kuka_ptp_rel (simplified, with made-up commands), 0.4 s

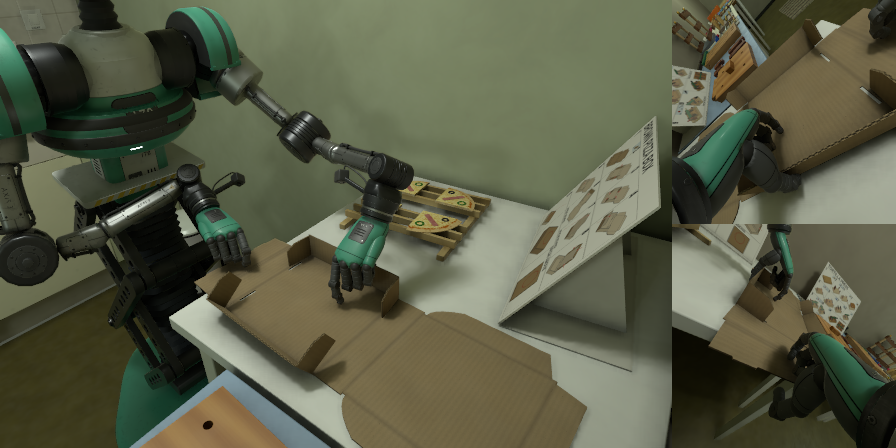R joints 17 15 -80 117 -43 -100 81, 305 42 792, 32 -5 -95, 93 -16 32, 30, tips 16 16 107, 16 78 108, 6 43 74, -10 40 66, -21 39 60. L joints 50 20 -32 66 66 -86 -68, 557 123 818, 1 7 -100, -3 100 7, 47, tips 14 -4 123, 15 -89 123, 6 -44 74, -10 -40 66, -21 -39 59. Torso joints 259. Base. Camera 968 -350 1317, -60 62 -50, 74 67 -4

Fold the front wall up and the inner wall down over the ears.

R: PTP_REL {A1 1.45, A2 -0.41, A3 3.37, A4 -1.21, A5 3.30, A6 1.88, A7 -1.53}
R: GRIP(29.8)
L: GRIP(44.5)
